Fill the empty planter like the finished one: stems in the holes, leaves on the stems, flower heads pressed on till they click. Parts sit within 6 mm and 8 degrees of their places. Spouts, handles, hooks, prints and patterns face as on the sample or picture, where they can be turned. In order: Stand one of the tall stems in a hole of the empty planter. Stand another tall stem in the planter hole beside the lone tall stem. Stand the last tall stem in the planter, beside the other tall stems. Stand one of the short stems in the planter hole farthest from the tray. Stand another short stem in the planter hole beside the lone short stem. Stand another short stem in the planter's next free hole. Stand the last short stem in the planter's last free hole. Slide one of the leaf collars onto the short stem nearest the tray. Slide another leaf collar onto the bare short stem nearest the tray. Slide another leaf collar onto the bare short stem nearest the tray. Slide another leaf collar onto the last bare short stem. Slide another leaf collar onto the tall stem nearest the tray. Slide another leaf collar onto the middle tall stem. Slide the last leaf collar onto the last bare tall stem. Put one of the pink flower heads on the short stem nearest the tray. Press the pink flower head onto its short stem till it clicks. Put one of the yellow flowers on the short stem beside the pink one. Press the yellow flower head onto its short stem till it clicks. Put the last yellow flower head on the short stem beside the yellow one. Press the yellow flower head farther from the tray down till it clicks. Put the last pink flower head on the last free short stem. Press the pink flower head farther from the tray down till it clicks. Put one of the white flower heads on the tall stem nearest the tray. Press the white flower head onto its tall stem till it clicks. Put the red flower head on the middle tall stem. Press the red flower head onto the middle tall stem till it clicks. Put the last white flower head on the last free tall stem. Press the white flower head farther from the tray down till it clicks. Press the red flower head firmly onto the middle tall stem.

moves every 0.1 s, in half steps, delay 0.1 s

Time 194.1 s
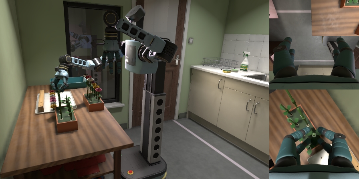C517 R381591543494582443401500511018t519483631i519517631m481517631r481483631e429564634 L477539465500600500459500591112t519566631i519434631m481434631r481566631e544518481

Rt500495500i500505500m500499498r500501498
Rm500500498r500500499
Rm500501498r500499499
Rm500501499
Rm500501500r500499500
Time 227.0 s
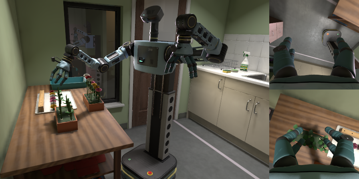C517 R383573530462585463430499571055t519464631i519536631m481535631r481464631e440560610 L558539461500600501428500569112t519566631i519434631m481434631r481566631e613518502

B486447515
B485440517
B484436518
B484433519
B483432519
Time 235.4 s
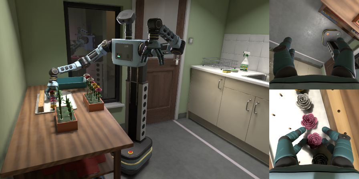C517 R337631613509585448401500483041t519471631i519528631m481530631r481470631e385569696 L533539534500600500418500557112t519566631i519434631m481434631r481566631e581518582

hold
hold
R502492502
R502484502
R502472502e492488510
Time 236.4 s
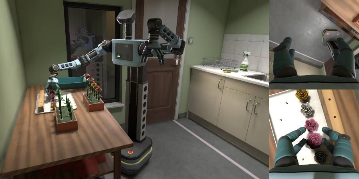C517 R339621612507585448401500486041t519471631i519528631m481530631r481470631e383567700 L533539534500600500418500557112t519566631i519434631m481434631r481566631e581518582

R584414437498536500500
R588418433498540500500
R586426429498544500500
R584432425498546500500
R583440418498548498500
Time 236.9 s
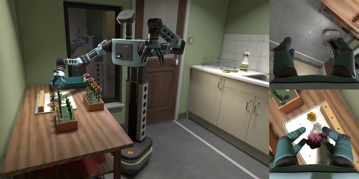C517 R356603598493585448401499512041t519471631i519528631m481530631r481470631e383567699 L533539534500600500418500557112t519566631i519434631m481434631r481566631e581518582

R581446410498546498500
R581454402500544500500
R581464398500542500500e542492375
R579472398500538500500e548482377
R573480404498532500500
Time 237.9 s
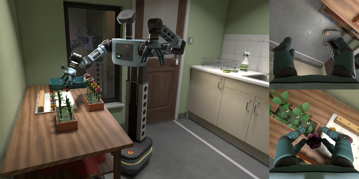C517 R385591562470585457418500557041t519471631i519528631m481530631r481470631e398564660 L533539533500600500418500557112t519566631i519434631m481434631r481566631e582518582

hold
R500500504500500500500
hold
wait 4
R500500484
R501500468
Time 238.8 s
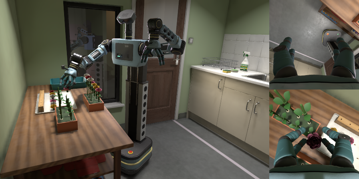C517 R385591561470585457418500557041t519471631i519528631m481530631r481470631e399564659 L533539533500600500418500557112t519566631i519434631m481434631r481566631e582518582

R501502456
R501504458
R501506470
R500506484
R500506494
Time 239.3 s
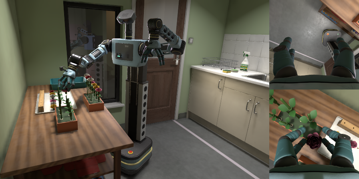C517 R385592553470585457418500557041t519471631i519528631m481530631r481470631e403560652 L533539533500600500418500557112t519566631i519434631m481434631r481566631e582518582

R500508500
R500508502
R500510504
R500510504
R500508504
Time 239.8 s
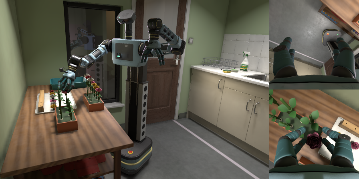C517 R386594552470585457418500557041t519471631i519528631m481530631r481470631e404560652 L533539533500600500418500557112t519566631i519434631m481434631r481566631e582518582

hold
R500502504
hold
hold
hold
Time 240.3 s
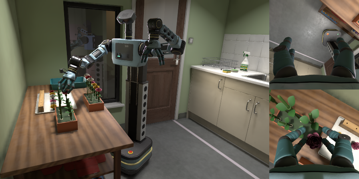C517 R386595552470585457418500557041t519471631i519528631m481530631r481470631e404561652 L533539533500600500418500557112t519566631i519434631m481434631r481566631e582518582

hold
hold
R498498504
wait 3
R502504506
R504508508
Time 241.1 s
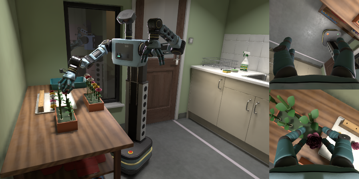C517 R385595552470585457418500557041t519471631i519528631m481530631r481469631e404561652 L533539533500600500418500557112t519566631i519434631m481434631r481566631e582518582

R504510508t500499500i500501500m500498500r500502500
R502506506t500497500i500503500m500501500r500499500
R500498504t500496500i500505500m500503500r500498500
R500490504r500498500
R500474504r500498500
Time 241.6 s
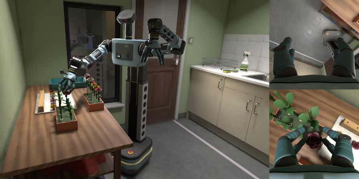C517 R386597553470585457418500557045t519469631i519530631m481531631r481468631e404562653 L533539533500600500418500557112t519566631i519434631m481434631r481566631e582518582

R500464504r500499500
R500468504
hold
hold
hold
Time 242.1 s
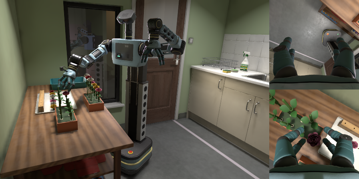C517 R386592553470585457418500557049t519467631i519533631m481533631r481467631e403560652 L533539534500600500418500557112t519566631i519434631m481434631r481566631e582518582

hold
Rt500512500i500488500m500488500r500512500
hold
Rt500512500i500488500m500488500r500512500
Rt500503499i500495499m500494498r500505499
Rt500514495i500479492m500478491r500521492
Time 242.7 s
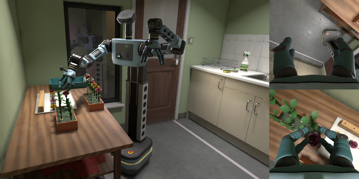C517 R386592553470585457418500557026t519480631i519521631m481522631r481478631e403560652 L533539533500600500418500557112t519566631i519434631m481434631r481566631e582518582

Rt500503499i500494498m500494498r500505498
Rt500514495i500479491m500479491r500521491
Rt500496503i500506504m500507504r500494504
Rt500505499i500492498m500493498r500508498
Rt500493503i500511505m500510505r500490505
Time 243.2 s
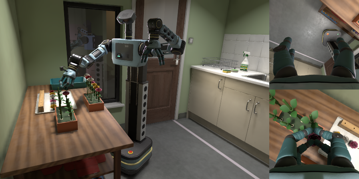C517 R386592553470585457418500557003t519488629i519508627m481508627r481491628e403560652 L533539533500600500418500557112t519566631i519434631m481434631r481566631e582518582

Rt500495502m500508503
hold
Ri500505502
hold
R498502504
R498510504
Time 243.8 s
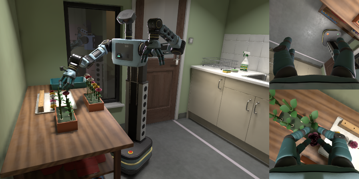C517 R386592553470585457418500557017t519483631i519516631m481517631r481483631e403560652 L533539533500600500418500557112t519566631i519434631m481434631r481566631e582518582

R498516504
R500518502
R500516502
R500516502
R498516504m500499500
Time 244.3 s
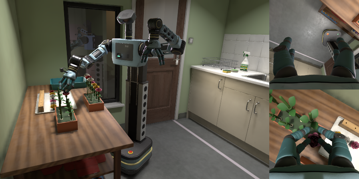C517 R386594553469585457418500557018t519483631i519517631m481518631r481482631e404561652 L533539534500600500418500557112t519566631i519434631m481434631r481566631e582518582

Rm500498500r500502500
R498510502
R498504502
R498498502m500496500r500504499
R498494504e494494500
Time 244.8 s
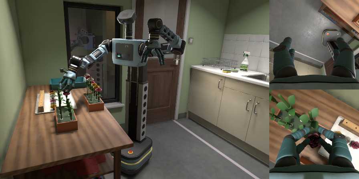C517 R386595553470585457418500557018t519483631i519517631m481519631r481481631e404561652 L533539534500600500418500557112t519566631i519434631m481434631r481566631e581518582

R500488504m500495500r500505499
R500484504m500495499
R502484504m500498500
Rm500501500r500499500
Rm500502500
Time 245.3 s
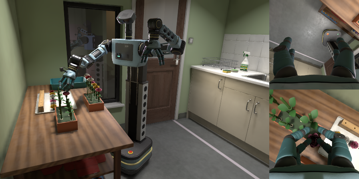C517 R386593553469585457418500557018t519483631i519517631m481515631r481485631e403560653 L533539533500600500418500557112t519566631i519434631m481434631r481566631e581518582

hold
hold
R498486504
R496476508
R483468525
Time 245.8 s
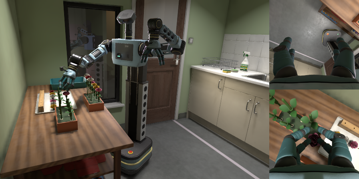C517 R386592553470585457418500557018t519483631i519517631m481517631r481483631e403560652 L533539533500600500418500557112t519566631i519434631m481434631r481566631e582518582

R468472549498498502500t500494500i500506500m500506500r500494500
R446484578496494502500t500483500i500518500m500518500r500482500
R431498600492490504500t500482500i500519500m500518500r500481500e437536600
R423510612490486504500r500486500e436536624
R420518616488484504500
